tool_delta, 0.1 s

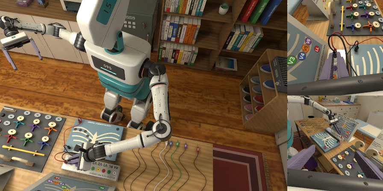R -630 793 711, 50 44 -74, -83 0 -56, 128. L -368 1040 236, -73 69 0, 0 0 100, 11. Base. Camera 1145, 2 84 53, 100 -2 0

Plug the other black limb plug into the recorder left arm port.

R500500500 L498499501500501500489 B500500500
